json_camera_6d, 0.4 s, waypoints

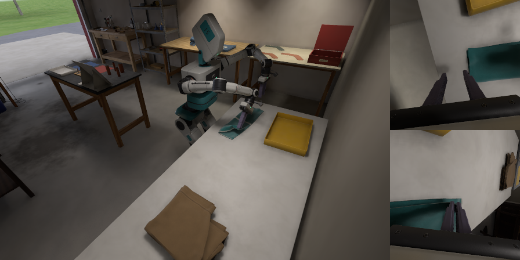R 312 -21 1336, -36 93 0, -59 -23 -77, 6. L 554 -294 1579, 5 79 61, -62 50 -60, 46. Base. Camera 872, -5 -79 -61
{"right": {"position": [0.312, -0.021, 1.336], "rotation": [0.720, 0.285, -0.632, -0.590, -0.227, -0.775], "gripper": 0.006}, "left": {"position": [0.554, -0.294, 1.579], "rotation": [0.781, 0.351, -0.517, -0.623, 0.503, -0.599], "gripper": 0.046}, "base": [0.000, 0.000, 0.000]}

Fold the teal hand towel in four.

{"right": {"position": [0.313, -0.017, 1.339], "rotation": [0.741, 0.248, -0.624, -0.500, -0.417, -0.759], "gripper": 0.000}, "left": {"position": [0.555, -0.294, 1.579], "rotation": [0.780, 0.344, -0.523, -0.623, 0.502, -0.599], "gripper": 0.046}, "base": [0.000, 0.000, 0.000]}
